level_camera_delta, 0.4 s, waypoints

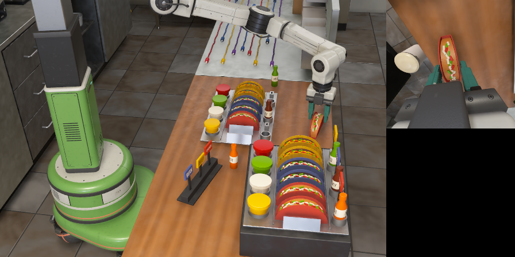R 420 1039 1546, 0 100 0, -90 0 43, 45. Base. Camera 1917, -2 57 82, 100 4 0

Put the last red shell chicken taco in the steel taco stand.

R500501500500500500495 B500500500
